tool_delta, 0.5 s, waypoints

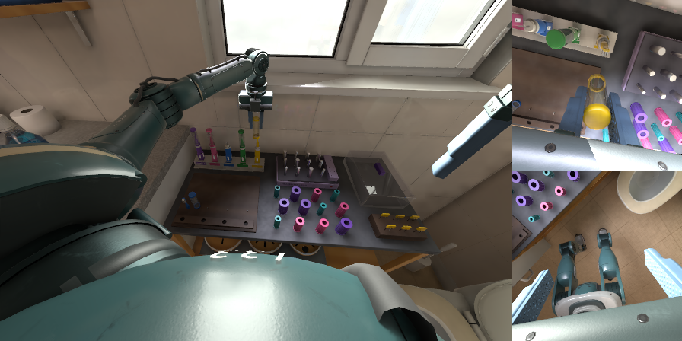R 267 137 105, 0 100 0, 85 0 -53, 110. L 1 353 567, 0 100 0, 100 0 -7, 25. Base. Head 32 47. Camera 606, 0 73 69, 100 0 0

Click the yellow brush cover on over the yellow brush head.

R500500501 L545503503500500500496 B500500500
